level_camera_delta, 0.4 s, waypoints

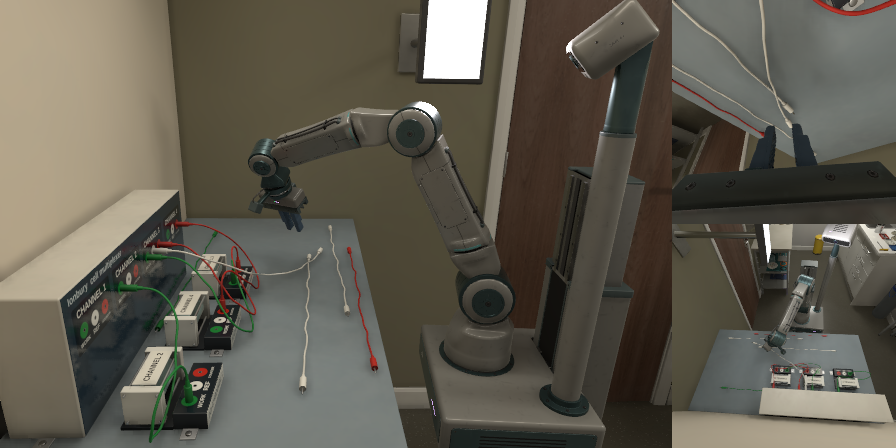R -103 402 1178, 25 88 42, -86 1 50, 20. Base. Camera 530, 1 32 95, 100 -2 0

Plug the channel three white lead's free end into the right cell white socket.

R557586594531461489500
